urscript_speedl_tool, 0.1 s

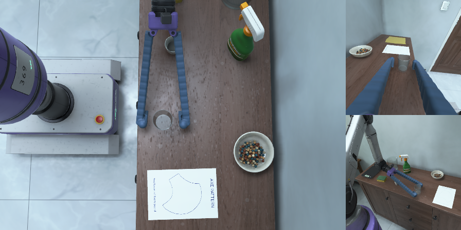R -24 955 92, -1 46 -89, -100 0 1, 95. Camera 997, 1 99 11, 100 -1 0

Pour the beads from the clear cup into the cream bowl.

speedl(in_tool([0.001, 0.001, -0.024, 0.00, 0.00, 0.00]), a=5)
rq_move(128)
